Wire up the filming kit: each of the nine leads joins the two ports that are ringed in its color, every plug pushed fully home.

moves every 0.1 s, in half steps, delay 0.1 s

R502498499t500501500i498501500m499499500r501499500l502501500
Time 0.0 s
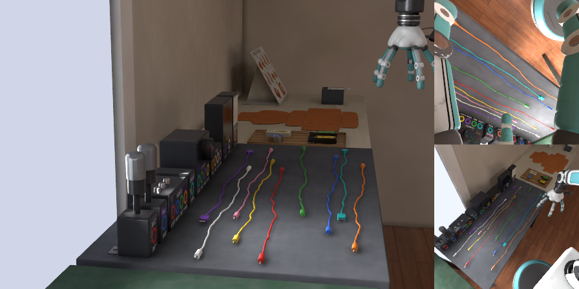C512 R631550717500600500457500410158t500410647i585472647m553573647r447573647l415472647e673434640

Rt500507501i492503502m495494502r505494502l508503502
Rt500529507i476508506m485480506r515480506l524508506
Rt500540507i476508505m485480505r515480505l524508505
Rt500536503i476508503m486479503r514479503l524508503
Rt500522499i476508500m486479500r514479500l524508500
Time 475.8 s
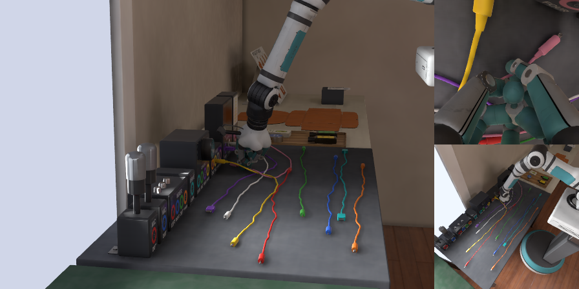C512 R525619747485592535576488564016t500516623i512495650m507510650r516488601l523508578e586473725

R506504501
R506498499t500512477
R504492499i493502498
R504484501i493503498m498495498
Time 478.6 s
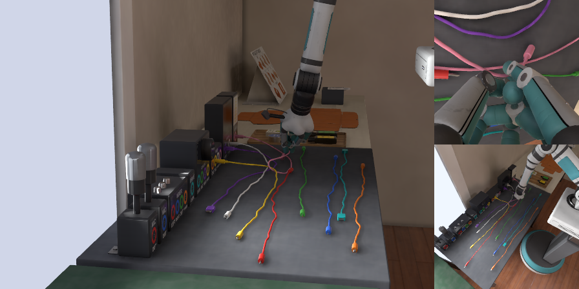C512 R560610764487590542582487555015t500516622i509494650m504510650r516488600l523508578e595455735

R509500504
hold
hold
hold
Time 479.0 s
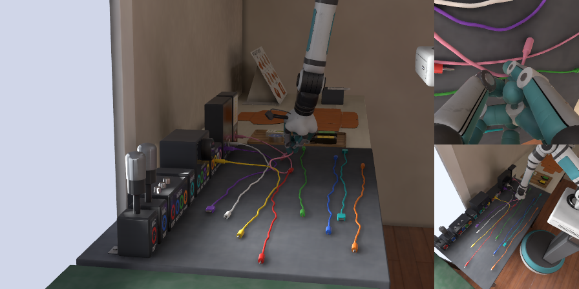C512 R561610765487590542582486555015t500516622i509494650m504509650r516488600l523508578e595455735

R494486503502494500500
R487474505502488502500
R479466506502482502500
R471462506502476502500
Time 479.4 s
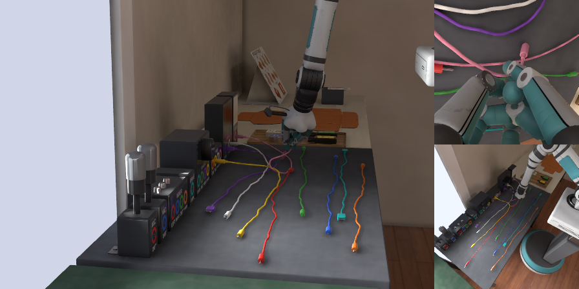C512 R558606765483589542578486562015t500516622i509494650m504509650r516488600l523508577e597452735

R462466501504472501500
R455474496505468503500
R449482491503466504500
R449488487503466504500
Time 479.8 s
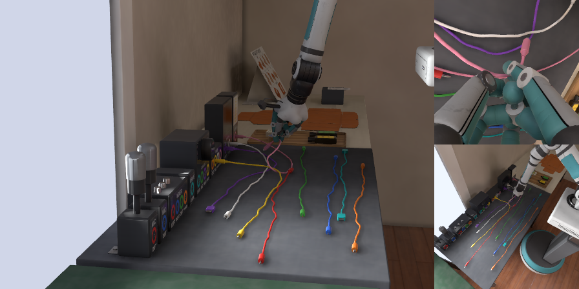C512 R549601765474588540564485575015t500516621i509494650m504509650r516488600l523508577e599449735

R448494485503466504500
R446498484503466504500
R446498484503466504500
R446500486503466504500t500512478
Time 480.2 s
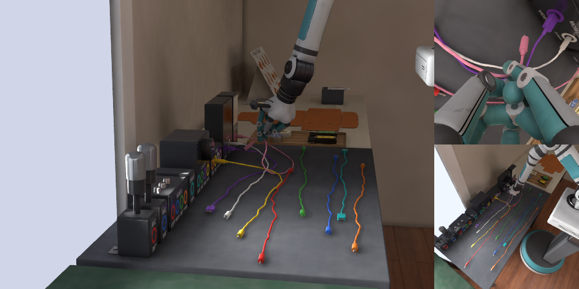C512 R537600761463586534543484589015t500516622i509494650m504509650r516488600l523508577e599451735

R450500485501468504500
R453500489501472504500
R466500490500478502500
R477498494500484502500
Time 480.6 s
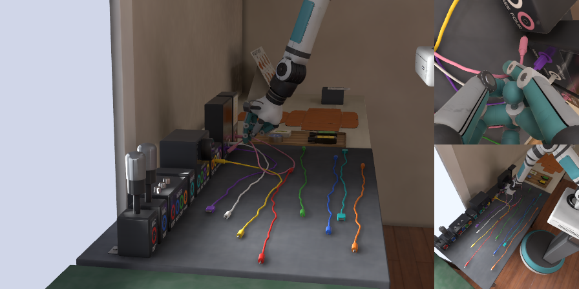C512 R526600758454585526523483596015t500516621i509494650m504509650r516488600l523508577e597454735

hold
R498498500
hold
hold
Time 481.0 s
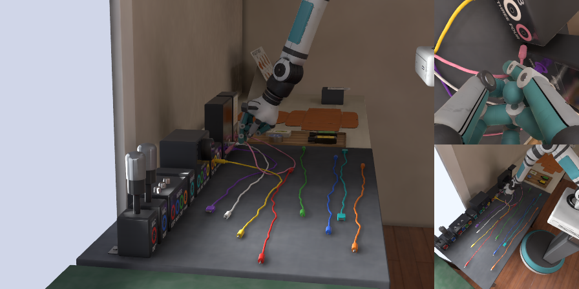C512 R523600757453585523518483597015t500516622i509494650m504509650r516488600l523508577e596455736

hold
hold
R504502499500494500500
R507508497498486498500
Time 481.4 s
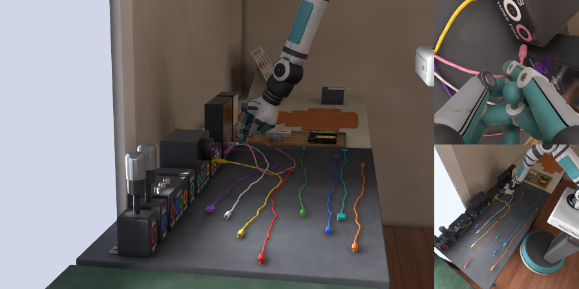C512 R523600757452585522516483597015t500516622i509494650m504509650r516488600l523508577e596455736

R511516494497480496500
R513520495497478496500
R520526496497480494500
R526528497499484494500
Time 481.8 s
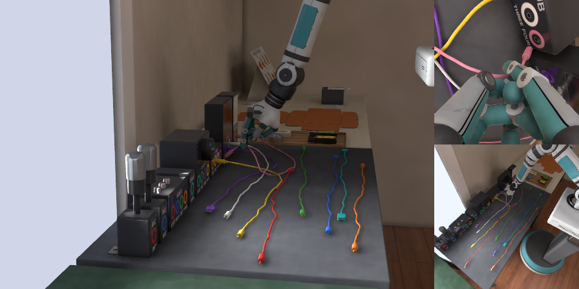C512 R526605755452587514501485599015t500516621i509494650m504509650r516487600l523508577e595457739

R529526501499488494500
R529526503499490496500
R527526503499490496500
R525524503499490496500
